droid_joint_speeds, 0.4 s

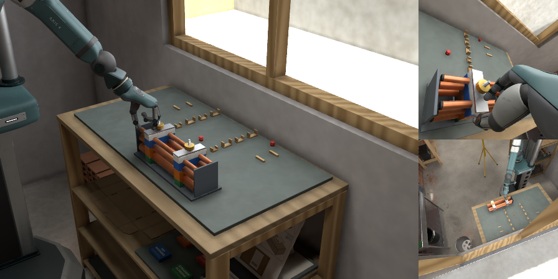R joints -51 27 112 4 0, 398 446 147, 0 -1 -100, 62 78 -1, 18, tips 15 23 124, 16 67 124, 6 44 74. Torso joints 611. Base. Camera 1665 -190 853, -73 50 -47, 57 82 -1

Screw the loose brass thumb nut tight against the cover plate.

[-0.09, 0.18, -0.31, 0.13, -0.01, 0.75, -0.002, -0.019, 0.003, -0.004, 0.025, 0.003, 0.000, 0.000, 0.007, 0.000, 0.000, 0.000, 0.000]
